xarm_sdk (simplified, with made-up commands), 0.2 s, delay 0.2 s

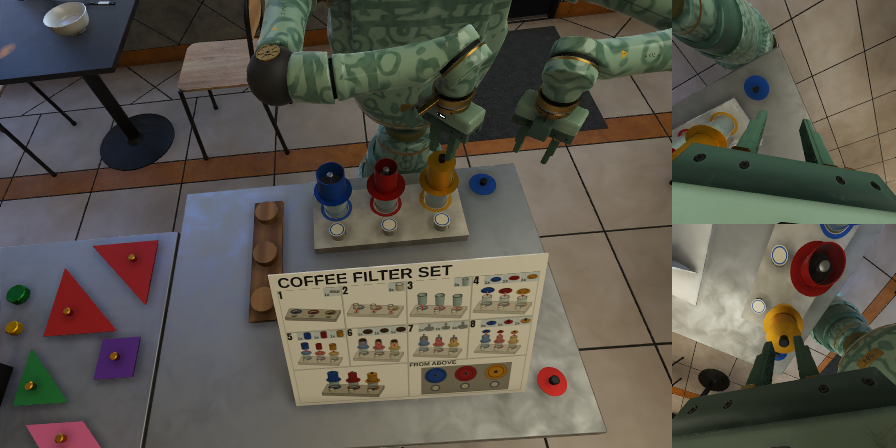R 360 43 204, 0 0 -100, -68 -73 0, 28. L 336 227 165, -1 0 -100, 54 84 0, 46. Base. Camera 912 -77 838, -51 -11 -85, -6 99 -9
right.set_servo_cartesian([359.7, 43.3, 203.5, -180.0, 0.2, -42.7])
right.set_gripper_position(213)
left.set_servo_cartesian([336.3, 226.6, 165.1, -179.8, -0.6, 147.3])
left.set_gripper_position(358)
base.move(0.0, 0.0, 0.0)

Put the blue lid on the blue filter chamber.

right.set_servo_cartesian([383.9, 4.8, 261.0, -180.1, 0.2, -42.7])
left.set_servo_cartesian([305.0, 175.3, 100.2, -179.8, -0.3, 147.4])
left.set_gripper_position(250)
base.move(0.0, 0.1, 0.0)
